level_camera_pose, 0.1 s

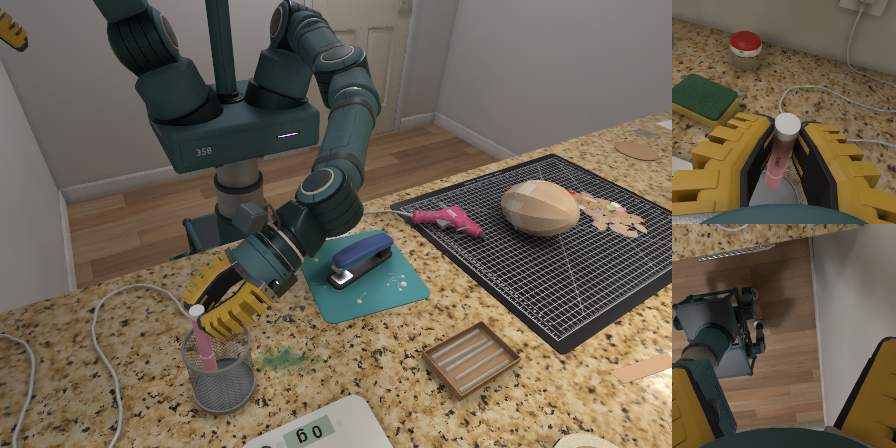R -457 160 527, 0 100 0, -86 0 -51, 87. L -128 366 302, -69 41 -59, -65 1 76, 14. Camera 520, 3 61 79, 100 -5 0
R386540382500600500414500449087 L468592325431541441435501576014

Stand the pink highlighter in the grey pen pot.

L468600326431542441435501576010
